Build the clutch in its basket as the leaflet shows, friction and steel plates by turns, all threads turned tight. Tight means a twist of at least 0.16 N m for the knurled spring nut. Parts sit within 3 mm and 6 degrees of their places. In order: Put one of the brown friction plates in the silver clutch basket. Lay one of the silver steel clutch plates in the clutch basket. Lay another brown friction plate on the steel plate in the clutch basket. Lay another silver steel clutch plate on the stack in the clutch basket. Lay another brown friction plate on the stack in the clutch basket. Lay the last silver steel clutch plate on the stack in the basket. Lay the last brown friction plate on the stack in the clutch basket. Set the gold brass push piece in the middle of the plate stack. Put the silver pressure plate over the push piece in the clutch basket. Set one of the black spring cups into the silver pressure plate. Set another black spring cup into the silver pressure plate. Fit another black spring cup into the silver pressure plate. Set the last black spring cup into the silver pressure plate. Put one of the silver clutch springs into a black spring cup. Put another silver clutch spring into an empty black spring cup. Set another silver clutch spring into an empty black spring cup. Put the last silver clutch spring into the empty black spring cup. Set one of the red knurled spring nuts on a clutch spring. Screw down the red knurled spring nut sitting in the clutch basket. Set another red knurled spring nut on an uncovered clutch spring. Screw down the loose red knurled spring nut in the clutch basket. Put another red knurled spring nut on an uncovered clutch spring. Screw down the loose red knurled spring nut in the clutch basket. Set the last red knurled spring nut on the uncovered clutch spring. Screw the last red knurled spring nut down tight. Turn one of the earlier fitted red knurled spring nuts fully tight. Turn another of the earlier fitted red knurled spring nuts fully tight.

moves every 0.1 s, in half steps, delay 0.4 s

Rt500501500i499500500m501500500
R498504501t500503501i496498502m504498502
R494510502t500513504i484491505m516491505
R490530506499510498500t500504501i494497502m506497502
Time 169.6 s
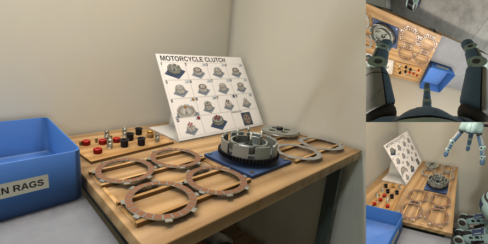C514 R510471346500600500412500452142t500418647i571541647m429541647e594425349

R484560509500520500500t500512503i484491504m516491504
R481586511500528500500t500499499i501501499m499501499
R479600513500534500500t500508501i490494501m510494501
R478606514500538500500t500497498i505502498m495502498
R476608512500540500500t500493497i511506496m489506496
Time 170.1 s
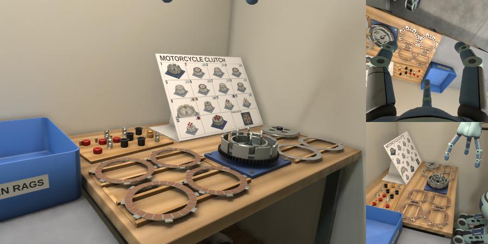C514 R508475347500600500410500457127t500426649i561535650m439535650e593425349

R478608511501540502500
R478608511501542502500t500494498i508505497m492505497
R479606513501542502500
R479608513500542500500
R478608511500540500500
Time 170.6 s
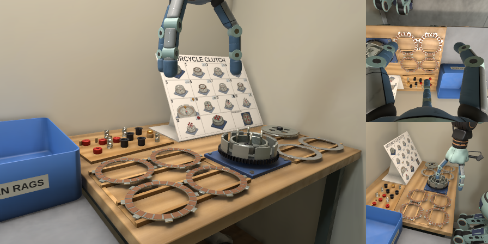C514 R502506351501600500400501493134t500424647i565537648m435537648e586428350

R479608510501538502500
R484592509500536503500
R488566508498534501500
R491542505500526500500
R496524501501516502500
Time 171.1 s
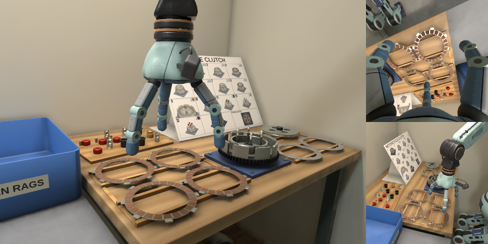C514 R496535354501600500405501530140t500422646i567539647m433539647e573435352

R500514500501508502500
hold
hold
R500502500500500500500
R499514498
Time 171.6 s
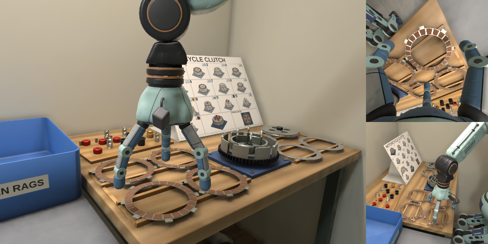C514 R494546355500600500413500550140t500422646i567539647m433539647e567439353

R497530500
R498542501
R500546500
R502536499
R500520500
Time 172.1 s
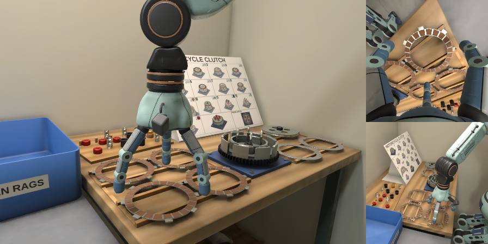C514 R493550355500600500413500550140t500422646i567539647m433539647e565440353

R500510500
hold
hold
hold
R500500500t500514501i490494500m510494500
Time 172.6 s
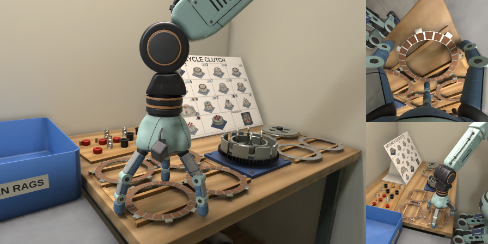C514 R493558355500600500413500550140t500422646i567539647m433539647e562443354

hold
R500502500t500511500i491495500m509495500
Rt500498500i498498501m502498501
Rt500502501i493495503m507495503
Rt500503502
Rt500507501i491495502m509495502
Rm508496501
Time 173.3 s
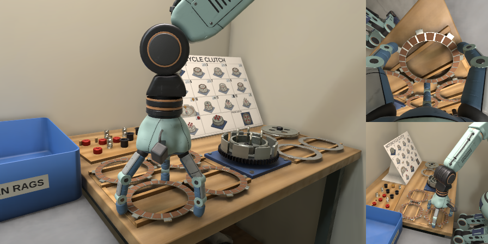C514 R493558355500600500413500550128t500429646i563537646m437537646e562443354

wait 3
R504482505
R509462511
R525452526500496500500
R541450544500490500500
R558450561500488500500
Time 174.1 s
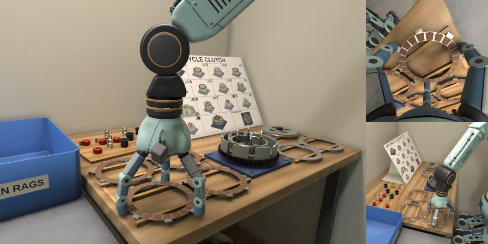C514 R494558355500600500413500550128t500428647i562536647m438536647e563442354

R568456573500488500500
R575462578500486500500
R576468580500484497500
R576472580500484497500
R576474582502484499500
